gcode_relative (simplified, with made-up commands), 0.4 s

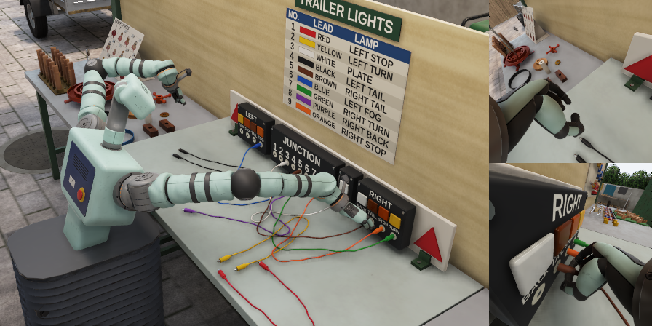R 738 -571 849, 57 -3 -82, 0 -100 3, 1, tips 13 30 89, 15 48 91, 5 38 52. L 540 311 992, 33 -30 -90, -16 -95 26, 12, tips 15 -22 90, 14 -57 91, 5 -37 62. Base. Camera -385 -1573 1918, 47 73 -50, 84 -54 0

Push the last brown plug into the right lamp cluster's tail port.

T1 G91 G1 X-0.1 Y0.8 Z0.8 A0.0 B0.0 C0.0 S0.0
T2 G91 G1 X0.0 Y0.0 Z0.0 A0.0 B0.0 C0.0 S11.7
